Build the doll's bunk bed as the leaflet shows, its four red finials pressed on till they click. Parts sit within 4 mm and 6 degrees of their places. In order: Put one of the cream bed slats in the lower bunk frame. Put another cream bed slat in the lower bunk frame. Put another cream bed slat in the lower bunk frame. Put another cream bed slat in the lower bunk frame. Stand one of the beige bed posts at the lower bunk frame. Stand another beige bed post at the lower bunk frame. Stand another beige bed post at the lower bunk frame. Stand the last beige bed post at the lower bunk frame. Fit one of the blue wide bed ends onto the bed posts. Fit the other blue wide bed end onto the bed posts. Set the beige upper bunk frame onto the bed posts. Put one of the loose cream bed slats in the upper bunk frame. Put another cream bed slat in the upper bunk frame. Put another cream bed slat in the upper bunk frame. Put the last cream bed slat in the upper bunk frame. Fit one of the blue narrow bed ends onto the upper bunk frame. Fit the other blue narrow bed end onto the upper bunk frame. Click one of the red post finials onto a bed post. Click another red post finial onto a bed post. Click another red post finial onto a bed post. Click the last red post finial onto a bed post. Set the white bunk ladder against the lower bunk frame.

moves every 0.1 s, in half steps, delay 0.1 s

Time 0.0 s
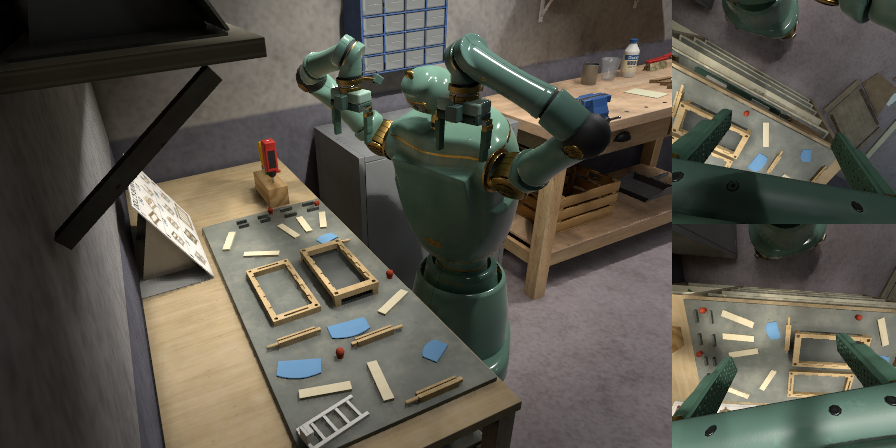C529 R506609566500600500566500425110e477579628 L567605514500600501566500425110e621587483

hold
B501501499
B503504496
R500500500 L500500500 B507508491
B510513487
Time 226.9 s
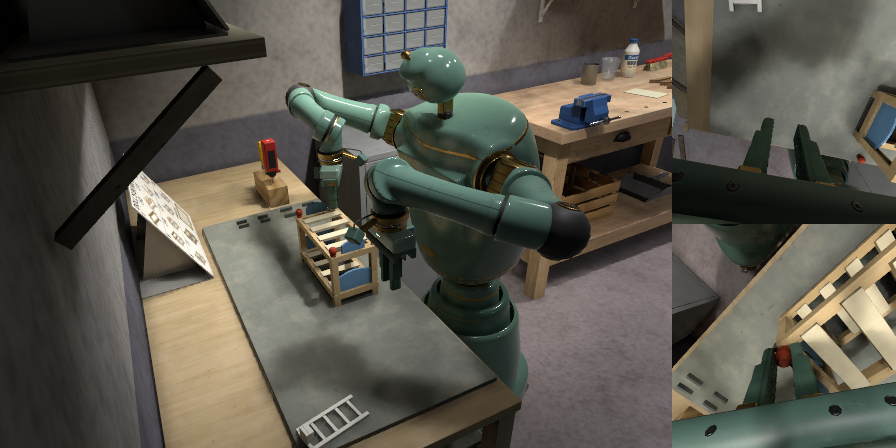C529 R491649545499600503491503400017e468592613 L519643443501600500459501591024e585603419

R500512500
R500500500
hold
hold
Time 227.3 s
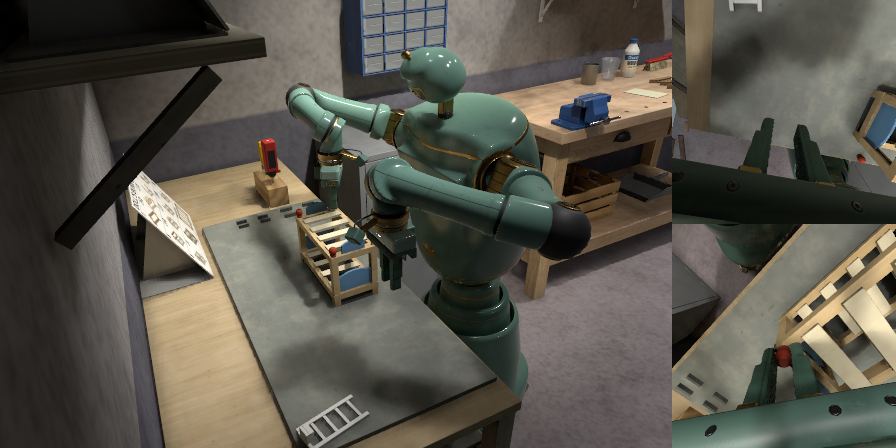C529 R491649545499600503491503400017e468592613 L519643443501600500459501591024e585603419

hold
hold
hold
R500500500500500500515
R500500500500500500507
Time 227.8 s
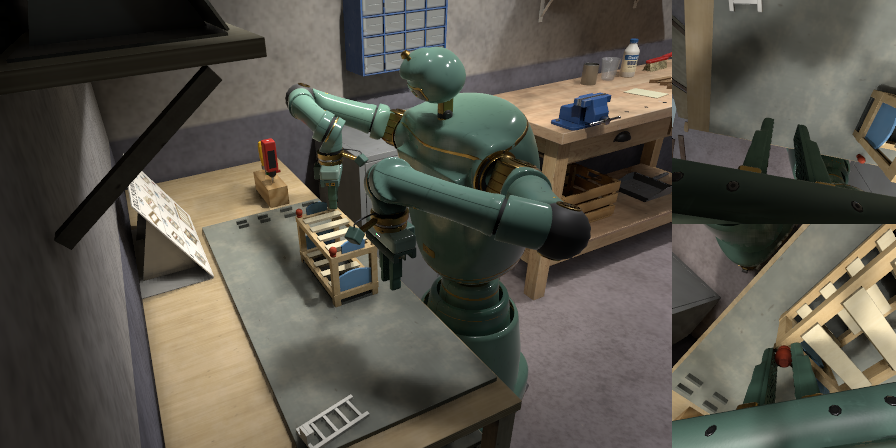C529 R491649545499600503491503400017e468592613 L519643443501600500459501591024e585603419

R502498500
R502488500
R502474500
R506450496500496500500
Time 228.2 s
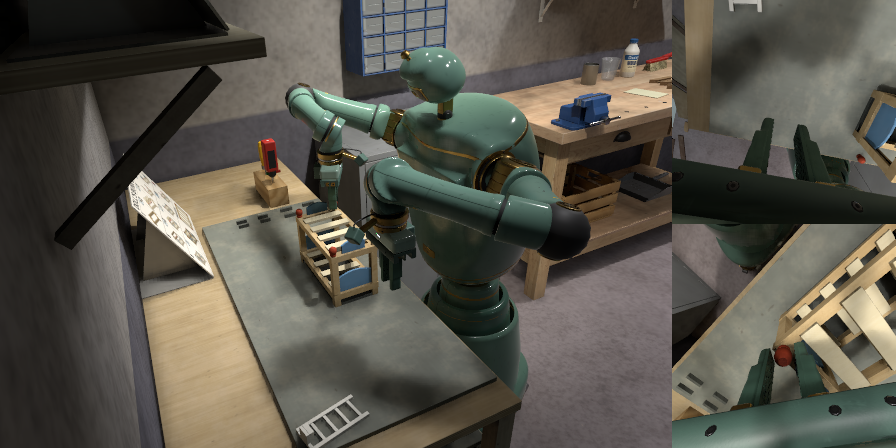C529 R491648545499600503491503400024e469592613 L519643443501600500459501591024e585603419

R514426487500492500500
R533428467500488500500
R554444446500482500500
R571468427500480498500
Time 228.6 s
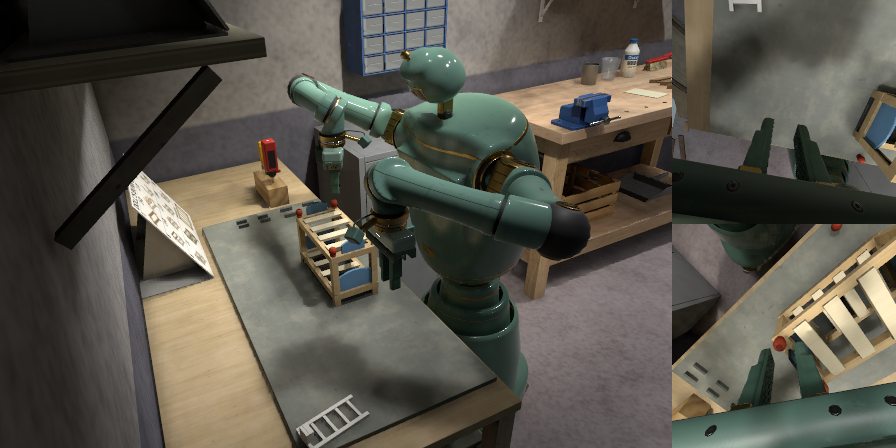C529 R494635542499600503496503400024e471584609 L519643443501600499459501591024e585603419

R581490417498480498500
R581512417498480498500
R575530425498478498500
R556560446496478500500
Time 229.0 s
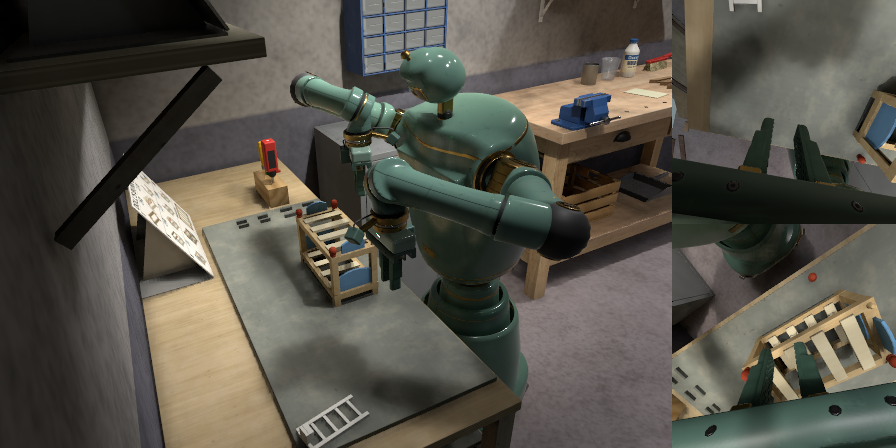C529 R511632525499600503512503401024e476580587 L519643443501600499459501591024e585603419

R539594463496480500500
R529612473498480498500
R525616475498478498500
R523616477496480498500
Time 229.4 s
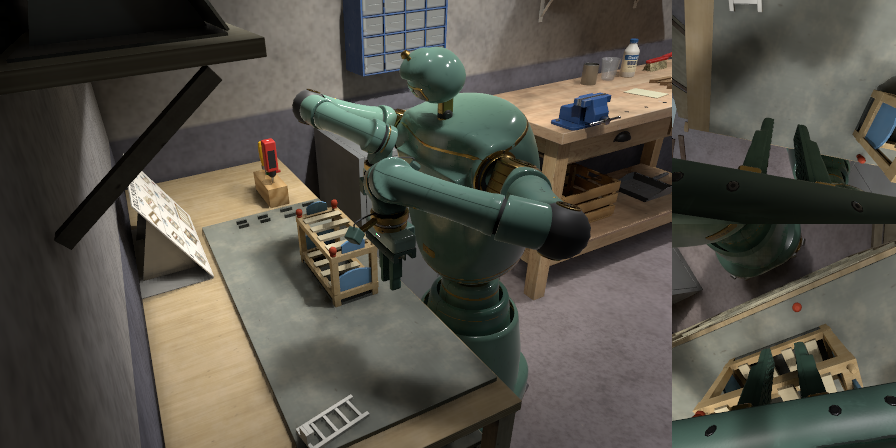C529 R520650515499600502528502404024e477589572 L519643443501600499459501591024e585603419

R523612481496482498500
R516586487498486500500
R510556494498492500500
R504526498
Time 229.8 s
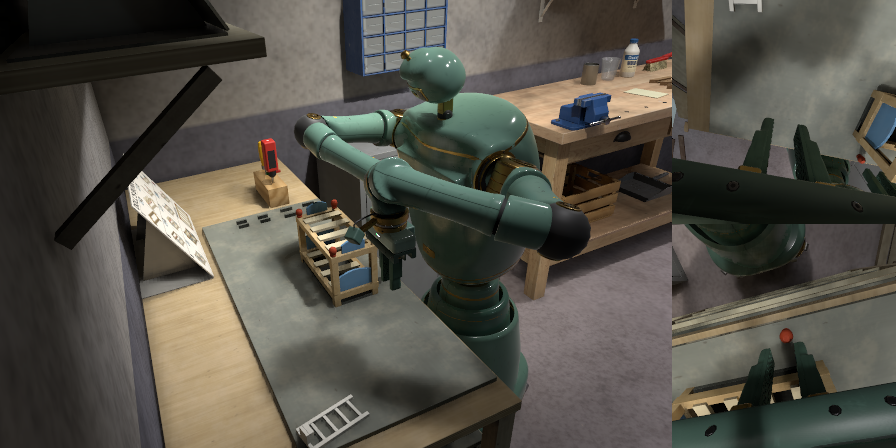C529 R525673510500600501540501409024e478602563 L519643443501600499459501591024e585603419

hold
R500502500
hold
R500500502500500500511
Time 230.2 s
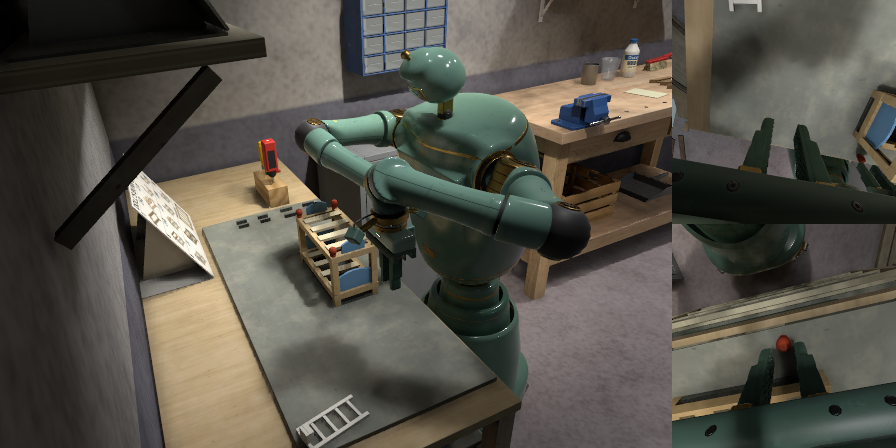C529 R525677510500600500541500409024e478605563 L519643443501600500459501591024e585603419

R500510502
R500524502
R500532502
R502530502
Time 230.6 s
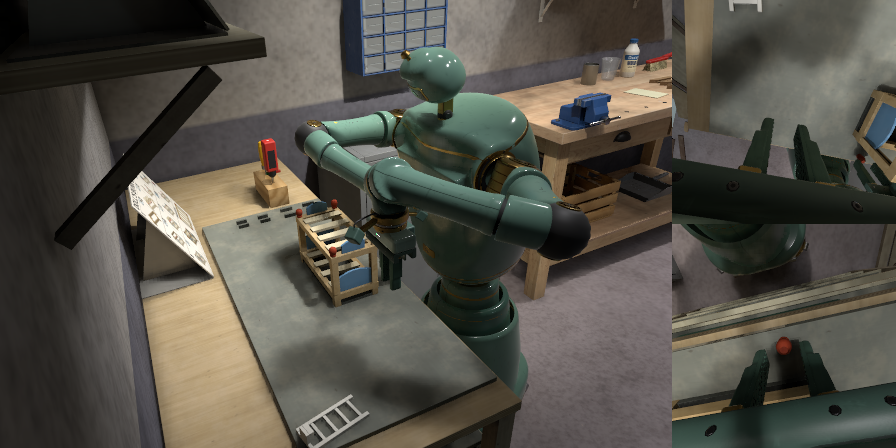C529 R525679510500600501541500409035e478606562 L519643443501600500459501591024e585603419

R502522500
R500514500
R500506502
hold
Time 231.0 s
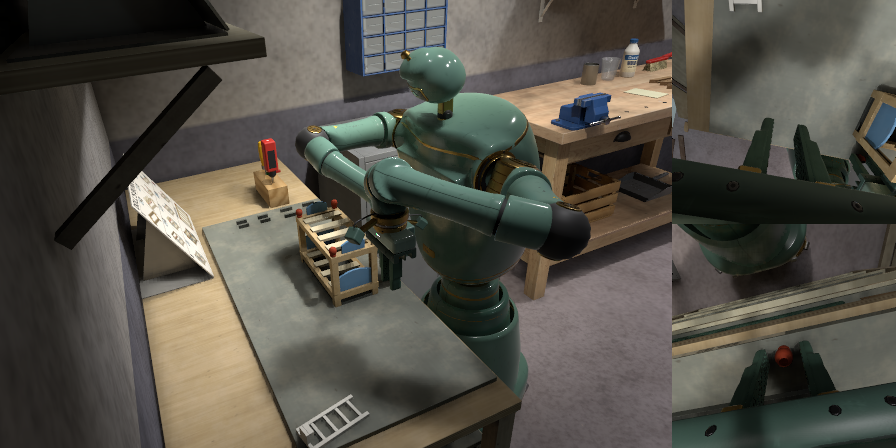C529 R525685510500600501541500409035e478609562 L519643443501600500459501591024e585603419

hold
R500500500500500500465
hold
hold
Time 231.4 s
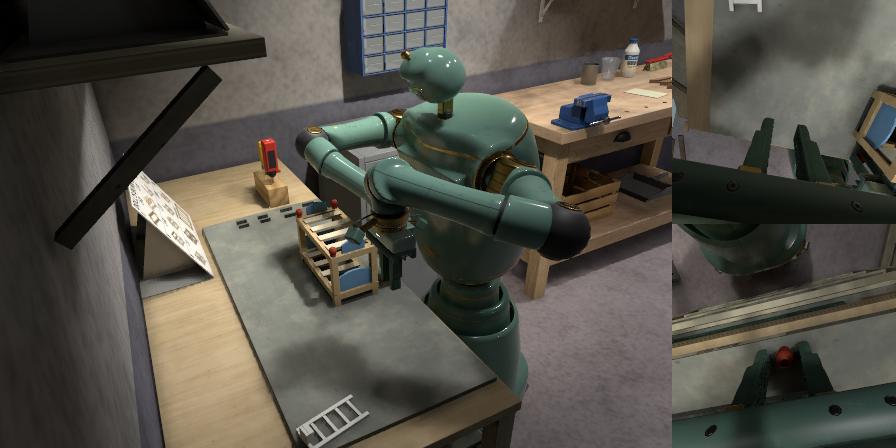C529 R525685510500600500541500409018e478610562 L519643443501600500459501591024e585603419

hold
hold
R502488500e498500502
R500474500
R498446498
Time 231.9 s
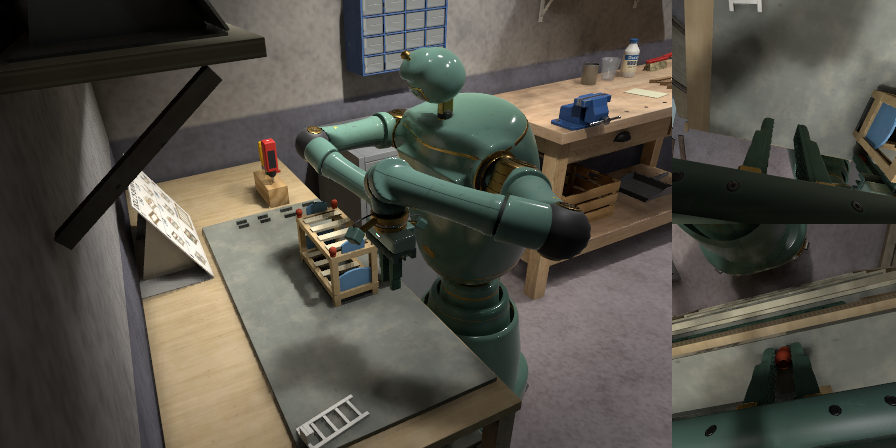C529 R525684510500600500541500409017e478610562 L519643443501600500459501591024e585603419

R496418494
R494398490
R491384486500500500500
R487382482
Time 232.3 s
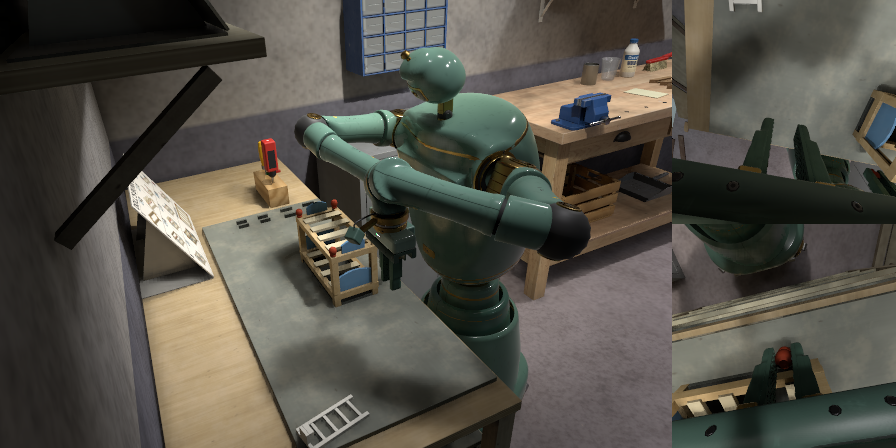C529 R524668509500600500541500409017e478600564 L519643443501600500459501591024e585603419

R483388477
R473420461
R460458443
R462488447498500502500
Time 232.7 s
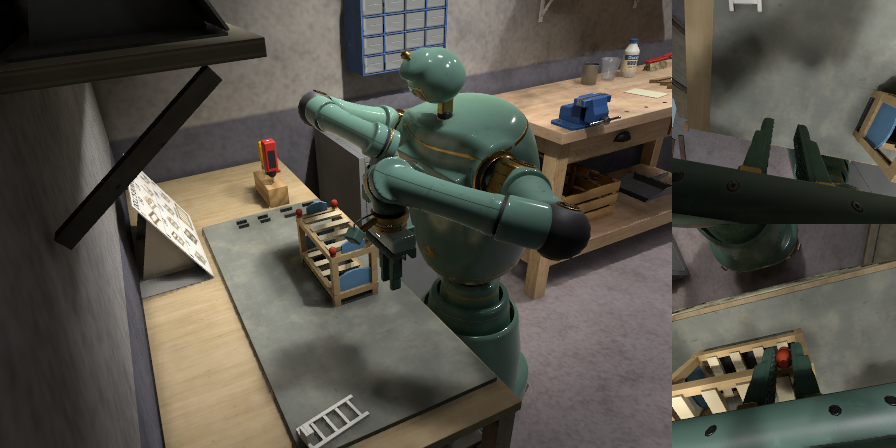C529 R520645503500600500541500409017e482586566 L519643443501600499459501591024e585603419

R475506467498500502500
R489508486
R498504496
hold
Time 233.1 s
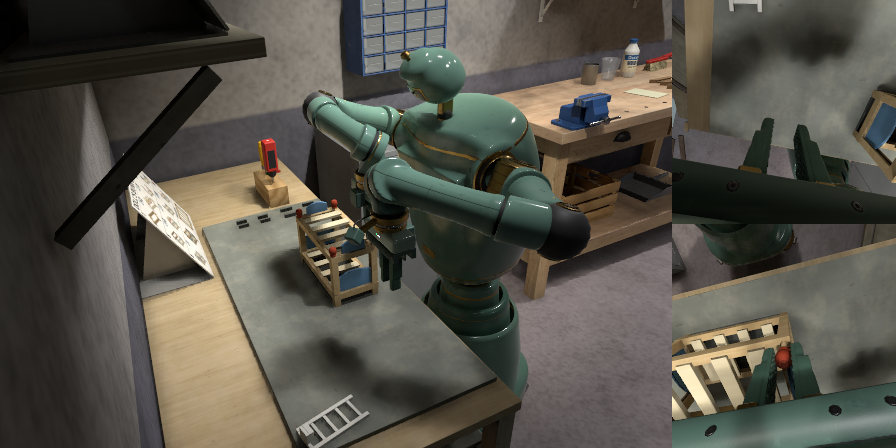C529 R514644495500600500542500409017e485586562 L519643443501600499459501591024e585603419

hold
hold
R500500502502500502500
R500504502
R502506502504500504500
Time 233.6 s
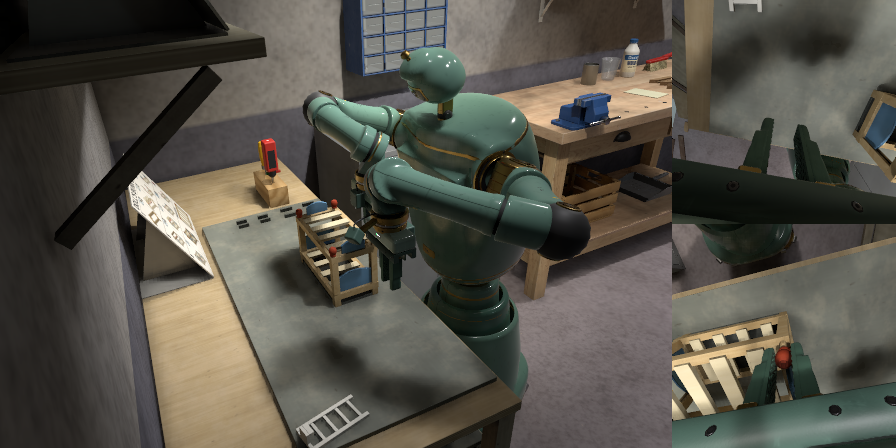C529 R514645495499600501541501409017e485586562 L519643443501600500459501591024e585603419

R502506504506500504500
R500506502
R500508502
R500510502
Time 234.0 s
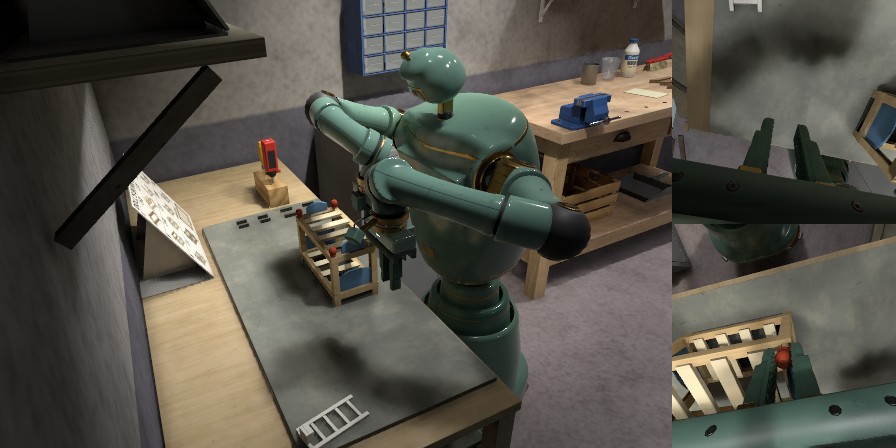C529 R514646495497600504541504409017e486586560 L519643443501600500459501591024e585603419

R502510500
R502510500
R502510502
R500510502e494510498
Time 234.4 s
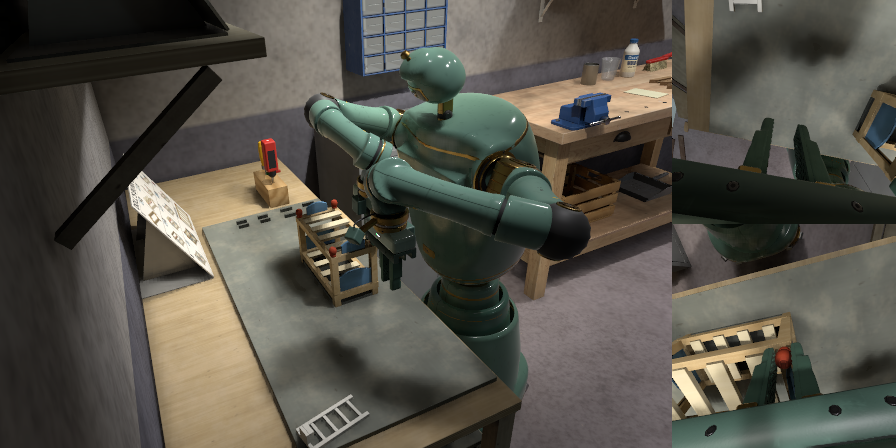C529 R514649495497600504541504409017e486588560 L519643443501600500459501591024e585603419

R500510502e496514496
R500508500
R500500500
hold
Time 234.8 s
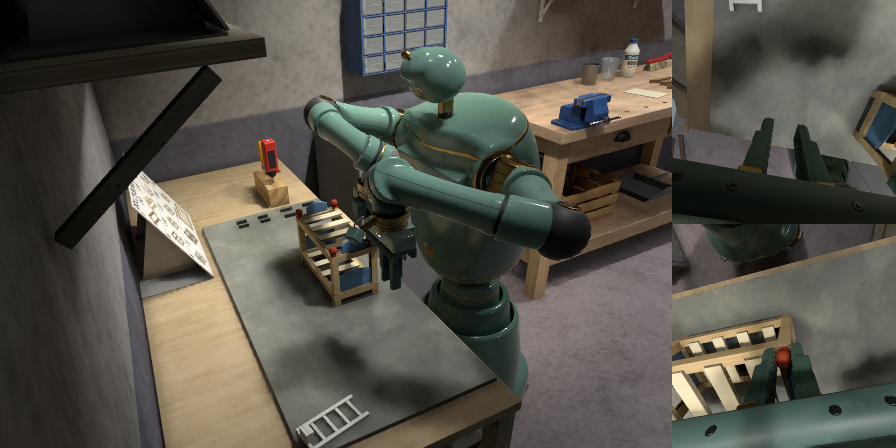C529 R514650495497600503541504409017e485589560 L519643443501600499459501591024e585603419

hold
hold
hold
hold
R500500500500500500515 L500498500500500500540
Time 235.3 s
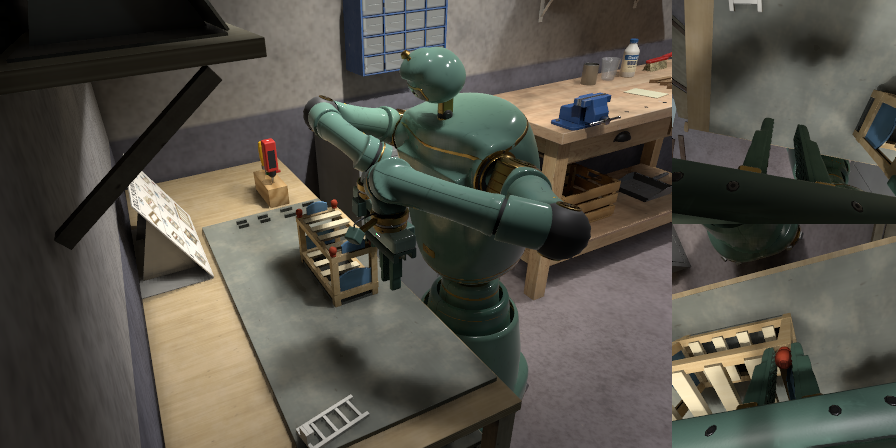C529 R514650495498600504541504409017e485589560 L519643443501600500459501591024e585603419

R500500500500500500506 L500498500500500500540
L502500502500500500539
L502500502
R502498502
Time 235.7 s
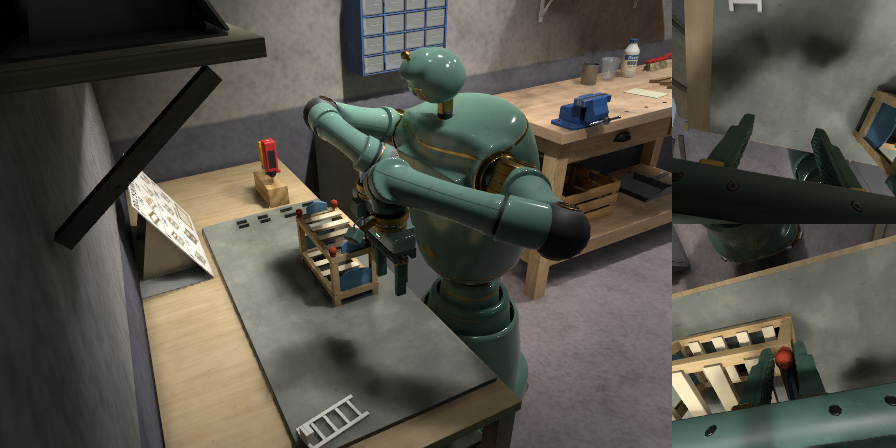C529 R514650495498600504541504409023e485589560 L519643443501600500459501591074e585603419

L500498500
hold
R500490500 L496506490500498500500
R500478502 L487518476500496500500
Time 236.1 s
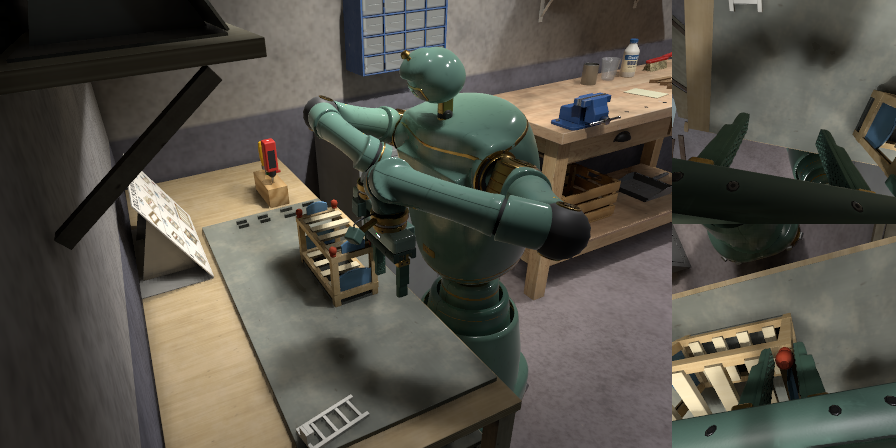C529 R514650495498600504541504409023e485589560 L519643443501600500459501591075e585603419

R496458508 L474536455500494500500
R489436520 L460552435500490502500
R475430539 L453560424500488502500
R460436560 L451562418500488502500
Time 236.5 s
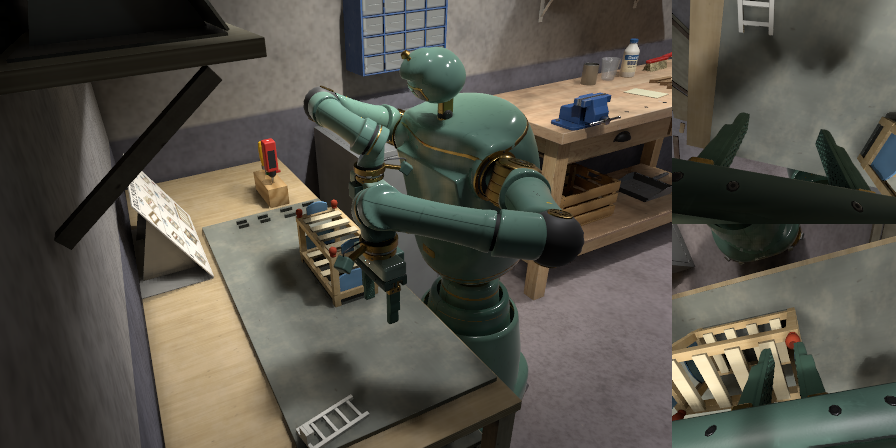C529 R512639499498600503541504409023e486584563 L512652431501600500453500588075e583606419

R449458578500500500500 L451564418498488502500
R441480590 L451564420498488502500
R438494598500500498500 L453562422498488502500
R436500600 L457560428498488502500
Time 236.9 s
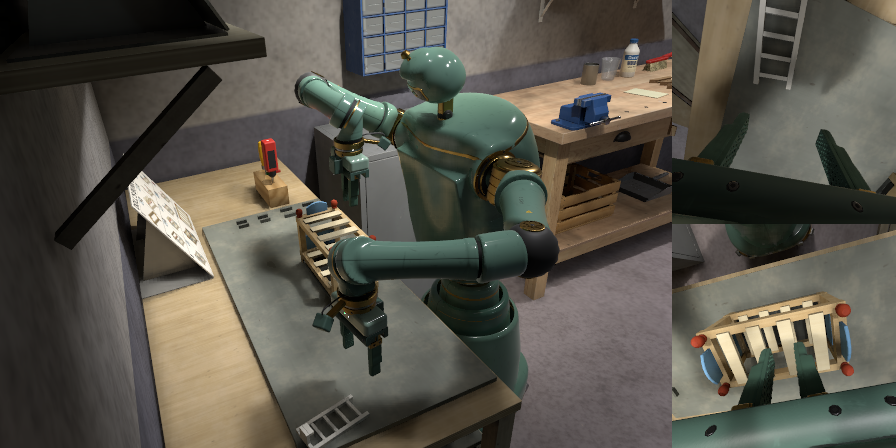C529 R500631516498600502542503409023e479578581 L501667413501600501445500584075e574611420

R436500600500500500500 L470548449498492502500
R436498600 L483534471
R436500602 L494518488498498502500
R436502602502500498500
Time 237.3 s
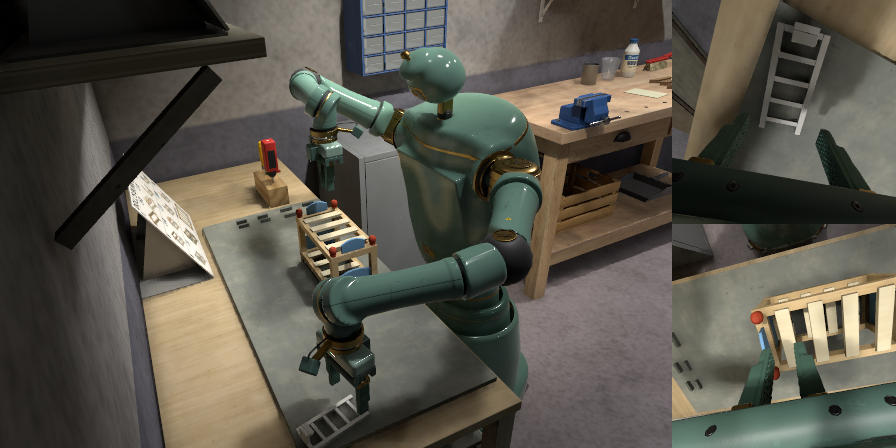C529 R486631538498600501542502409023e474579606 L496676403500600500441500581075e565616422

R438502600
R438504600 L500498500
R438512596500500500500
R438526596
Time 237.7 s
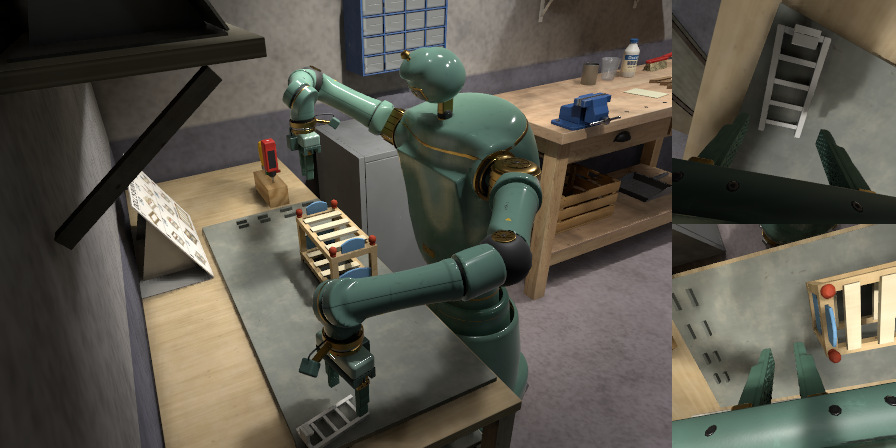C529 R472631559499600500542501409023e476583629 L496677403500600500441500581075e565617422

R439536594
R443542592
R455536574
R468526553
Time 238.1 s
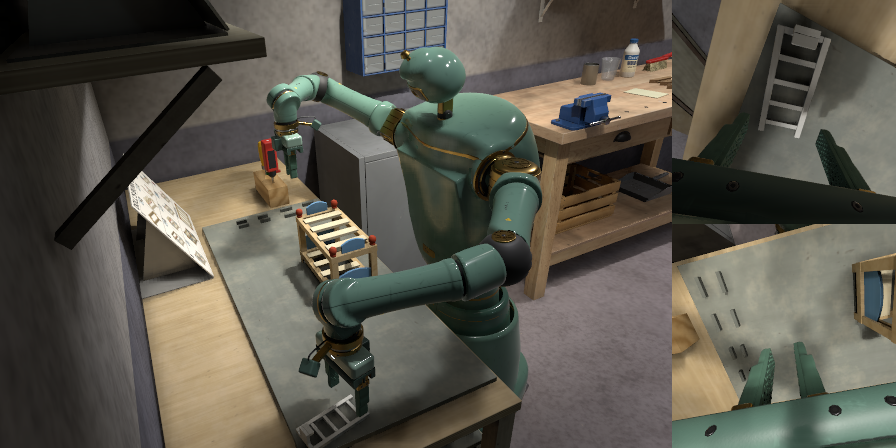C529 R459639579500600500542500409023e481592647 L496677403500600500441500581075e565617422

R481516529
R492506510500500500500
R500500502
hold
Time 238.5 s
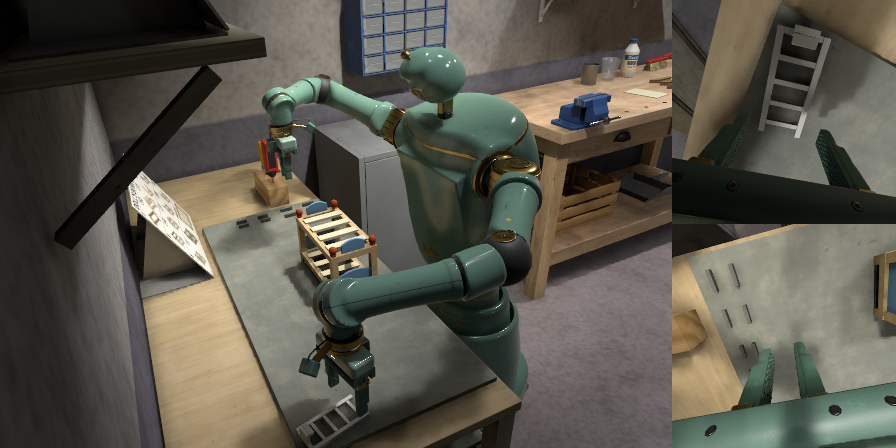C529 R455642584500600499542500409023e483595652 L496677403500600500441500581075e565617422

hold
L502512500
L502528498
L502536498
L502536500
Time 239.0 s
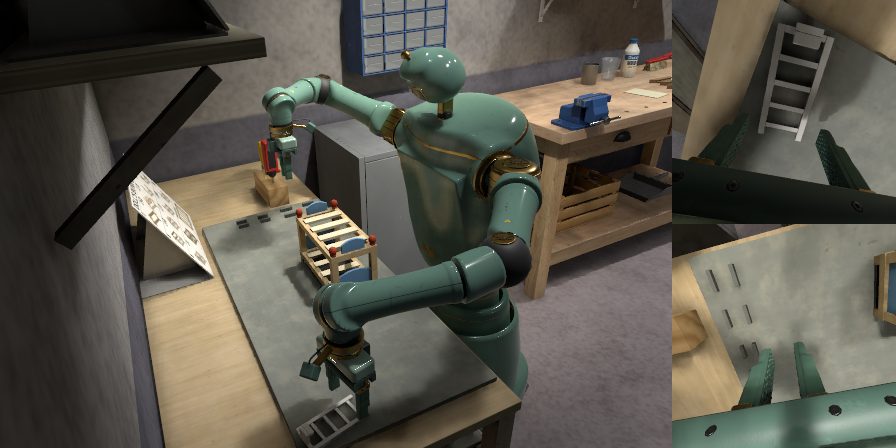C529 R455642584500600500542500409023e483595652 L496680403500600500441500581075e565618422

L502528502
L500518502
L500508500
hold
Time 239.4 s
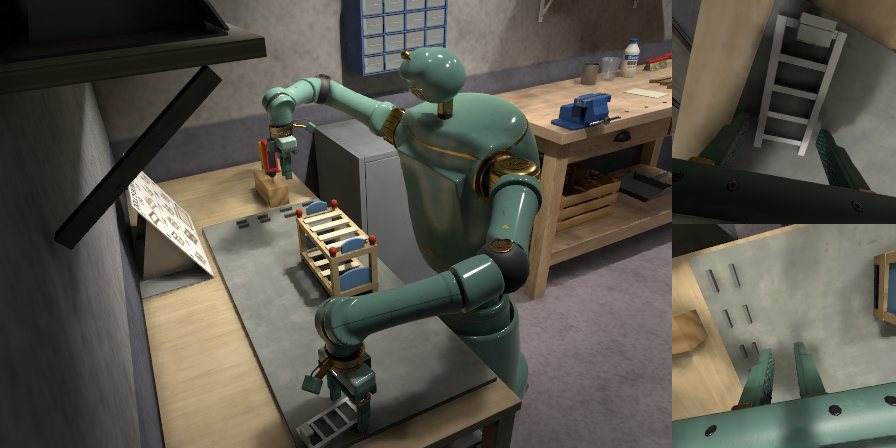C529 R455642584500600500542500409023e483595652 L496686403500600500441500581075e564621423

hold
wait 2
R500500502500500500540 L500498500500500500460
R500500502500500500540 L502498500500500500460
R502498500500500500540 L502500502500500500490
